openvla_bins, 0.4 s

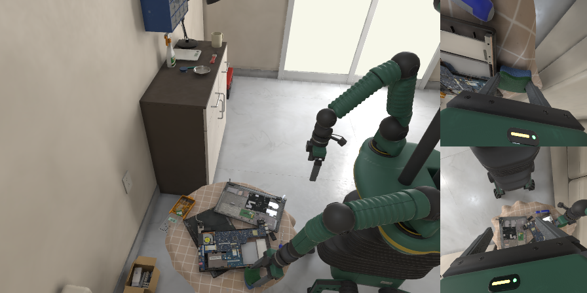R 390 91 1249, 0 75 66, -17 66 -74, 110. L 150 562 1274, -58 65 50, 9 66 -75, 63. Base. Camera 1742, 0 -75 -66

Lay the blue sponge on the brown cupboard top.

128 128 128 128 128 128 255 129 123 122 128 128 128 143 128 128 128
